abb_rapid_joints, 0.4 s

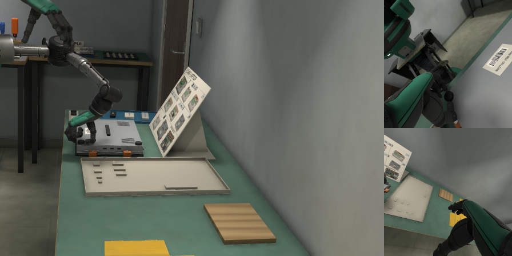R joints 7 136 41 107 121 -73 43, 438 -196 442, 0 0 -100, 100 0 0, 96, tips 15 -12 123, 21 106 124, 4 106 125, -13 107 122, -28 104 102. L joints 101 33 -109 82 121 -99 -136, 447 164 40, 0 0 -100, 100 -2 0, 17, tips 18 -24 107, 17 -69 108, 7 -44 65, -10 -42 57, -22 -40 52. Torso joints 213. Base. Camera 907 -1664 658, -4 96 -27, 99 6 8
T_ROB_R: MoveAbsJ [7.4,136.1,40.5,107.5,121.2,-73.2,43.1], vmax, fine, tool0;
T_ROB_R: g_MoveTo 96.0;
T_ROB_R: Set_thumb [15.0,-12.0,123.1];
T_ROB_R: Set_index [21.1,105.6,124.2];
T_ROB_R: Set_middle [3.9,106.3,125.3];
T_ROB_R: Set_ring [-12.5,106.7,121.6];
T_ROB_R: Set_little [-28.1,104.4,102.2];
T_ROB_L: MoveAbsJ [101.4,33.5,-108.7,81.7,120.5,-99.4,-135.6], vmax, fine, tool0;
T_ROB_L: g_MoveTo 17.0;
T_ROB_L: Set_thumb [18.0,-24.5,106.7];
T_ROB_L: Set_index [16.9,-68.8,108.5];
T_ROB_L: Set_middle [6.7,-44.2,65.3];
T_ROB_L: Set_ring [-10.3,-42.2,56.7];
T_ROB_L: Set_little [-21.9,-40.3,51.6];
Set_torso [213.1];
Set_base [0.0,0.0,0.0];

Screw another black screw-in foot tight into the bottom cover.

T_ROB_L: MoveAbsJ [101.5,50.1,-108.0,91.7,129.5,-73.6,-96.3], vmax, fine, tool0;
T_ROB_L: g_MoveTo 15.9;
T_ROB_L: Set_thumb [17.9,-24.6,106.7];
T_ROB_L: Set_index [17.0,-68.3,107.5];
T_ROB_L: Set_middle [6.6,-43.7,73.9];
T_ROB_L: Set_ring [-10.2,-40.1,65.5];
T_ROB_L: Set_little [-20.7,-39.4,59.1];
